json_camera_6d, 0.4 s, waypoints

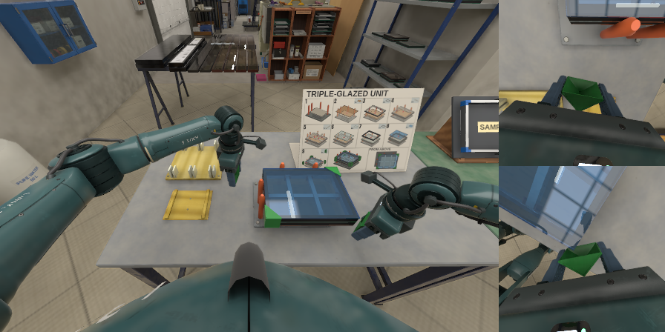R 308 166 489, -13 61 78, 71 -49 50, 57. L -48 32 605, 2 71 70, -22 69 -69, 58. Base. Head 0 45. Camera 548, 0 -71 -71
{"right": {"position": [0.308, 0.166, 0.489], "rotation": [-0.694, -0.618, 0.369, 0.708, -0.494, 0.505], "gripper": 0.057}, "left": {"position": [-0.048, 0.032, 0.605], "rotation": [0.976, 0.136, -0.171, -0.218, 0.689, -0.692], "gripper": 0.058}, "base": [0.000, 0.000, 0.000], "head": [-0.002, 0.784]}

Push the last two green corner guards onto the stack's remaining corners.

{"right": {"position": [0.308, 0.166, 0.489], "rotation": [-0.696, -0.617, 0.368, 0.706, -0.495, 0.506], "gripper": 0.046}, "left": {"position": [0.012, 0.017, 0.624], "rotation": [0.753, 0.442, -0.488, -0.658, 0.530, -0.535], "gripper": 0.046}, "base": [0.000, 0.000, 0.000], "head": [-0.001, 0.783]}
